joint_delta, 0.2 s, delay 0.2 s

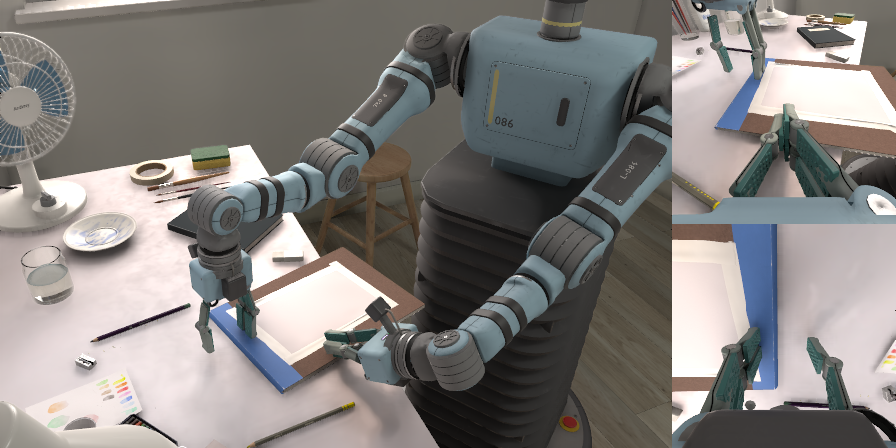R joints 57 10 45 5 -101 -82, 542 -296 781, 4 -1 -100, 96 -27 4, 59. L joints 49 -16 32 53 -80 86, 472 -131 785, -9 -88 -46, -99 11 0, 0. Torso joints 246. Camera 1026 257 1459, -69 -48 -55, -57 82 -1

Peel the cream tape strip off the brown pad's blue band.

R338519822531426512484 L517499452500522478500
